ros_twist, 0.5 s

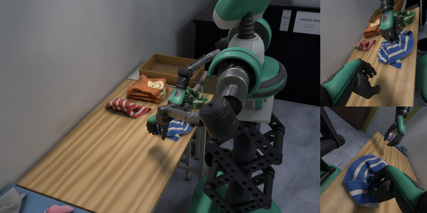R 324 -21 24, 1 5 -100, 10 99 5, 14, tips 15 34 124, 21 62 125, 4 63 125, -12 59 122, -28 60 109. L 323 240 92, 0 0 -100, -70 71 0, 30, tips 15 -24 124, 21 -70 126, 4 -69 126, -13 -70 122, -28 -72 109. Base. Camera -93 1294 978, 31 -78 -55, -94 -35 -3

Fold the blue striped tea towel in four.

right_twist: {linear: {x: -0.002, y: -0.001, z: -0.002}, angular: {x: 0.00, y: 0.00, z: 0.00}}
right_gripper: {position: 0.015}
right_thumb: {thumb_x: 0.000, thumb_y: 0.000, thumb_z: 0.000}
right_index: {index_x: 0.000, index_y: 0.000, index_z: 0.000}
right_middle: {middle_x: 0.000, middle_y: 0.000, middle_z: 0.000}
right_ring: {ring_x: 0.000, ring_y: -0.003, ring_z: 0.000}
right_little: {little_x: 0.000, little_y: -0.002, little_z: 0.000}
left_twist: {linear: {x: 0.000, y: 0.000, z: 0.000}, angular: {x: 0.00, y: 0.00, z: 0.00}}
left_gripper: {position: 0.030}
left_thumb: {thumb_x: 0.000, thumb_y: 0.000, thumb_z: 0.000}
left_index: {index_x: 0.000, index_y: 0.000, index_z: 0.000}
left_middle: {middle_x: 0.000, middle_y: 0.000, middle_z: 0.000}
left_ring: {ring_x: 0.000, ring_y: 0.000, ring_z: 0.000}
left_little: {little_x: 0.000, little_y: 0.000, little_z: 0.000}
cmd_vel: {linear: {x: 0.000, y: 0.000}, angular: {z: 0.000}}
